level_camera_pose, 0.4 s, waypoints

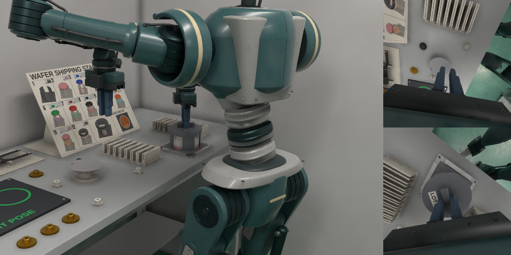R -5 441 1511, 2 100 0, 26 -1 -97, 15. L -241 340 1263, 0 100 -1, 87 -1 -49, 12. Base. Camera 533, 1 29 96, 100 -4 0
R499610628502600500526499403015 L440585566500600499587499451012 B500500500

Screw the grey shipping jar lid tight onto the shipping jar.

R499611628502600500450501414000
